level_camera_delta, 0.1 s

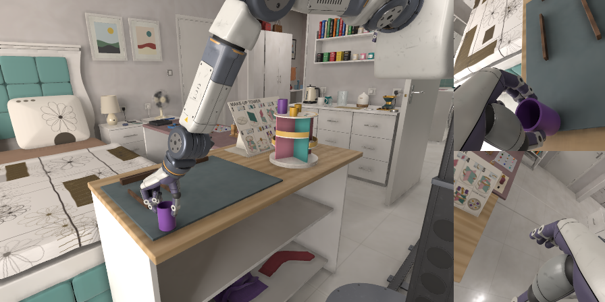R 728 -140 1246, 0 100 0, -51 0 86, 96, tips 15 -12 123, 21 106 124, 4 106 125, -13 107 122, -28 104 102. L -169 335 596, 0 100 0, 88 0 -48, 38, tips 15 -20 124, 24 -73 126, 6 -72 125, -10 -40 62, -21 -39 56. Base. Camera 403, -1 29 96, 100 3 0

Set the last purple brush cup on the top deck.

R500500500 L499494500500500500485t501482496i499511498m500509498r500500497l500500498 B500500500
